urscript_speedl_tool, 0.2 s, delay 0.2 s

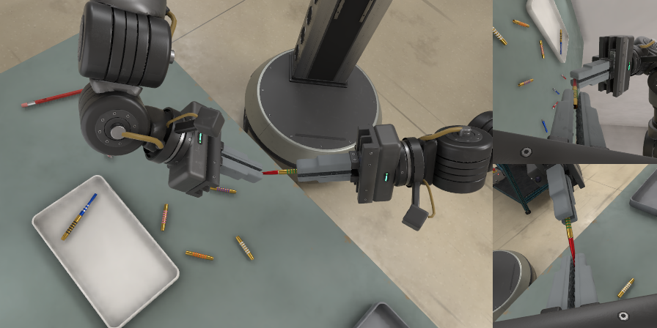R 67 507 223, 83 55 -5, 0 -9 -100, 3. L 142 495 224, -97 25 -2, -24 -90 35, 6. Camera 636, 10 90 42, 99 -11 0

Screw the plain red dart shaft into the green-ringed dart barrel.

speedl(in_tool([0.000, 0.000, 0.000, 0.00, 0.00, 0.00]), a=5) # right
rq_move(254) # right
speedl(in_tool([0.000, 0.000, 0.000, 0.00, 0.00, 0.00]), a=5) # left
rq_move(207) # left
